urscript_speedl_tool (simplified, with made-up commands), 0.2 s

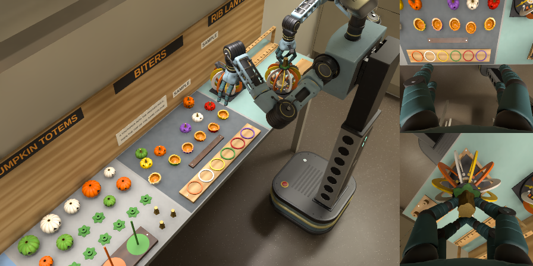R 423 1330 1677, 0 100 0, -99 0 -11, 21, tips 19 -18 130, 19 18 130, -19 5 127, -19 -5 127. L 118 1174 1262, 0 100 0, 64 0 76, 112, tips 19 66 131, 19 -66 131, -19 -66 131, -19 66 131. Base. Camera 1514, -1 75 66, 100 2 0

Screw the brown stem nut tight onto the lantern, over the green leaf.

right: speedl(in_tool([0.010, -0.040, 0.001, 0.00, -0.01, 2.22]), a=5)
right: rq_move(243)
right: set_thumb([0.002, -0.007, 0.006])
right: set_index([0.000, 0.000, 0.000])
right: set_middle([0.000, 0.000, 0.000])
right: set_ring([0.000, -0.005, 0.003])
left: speedl(in_tool([0.000, 0.000, 0.000, 0.00, 0.00, 0.00]), a=5)
left: rq_move(0)
left: set_thumb([0.000, 0.000, 0.000])
left: set_index([0.000, 0.000, 0.000])
left: set_middle([0.000, 0.000, 0.000])
left: set_ring([0.000, 0.000, 0.000])
set_base([0.000, 0.000, 0.00])
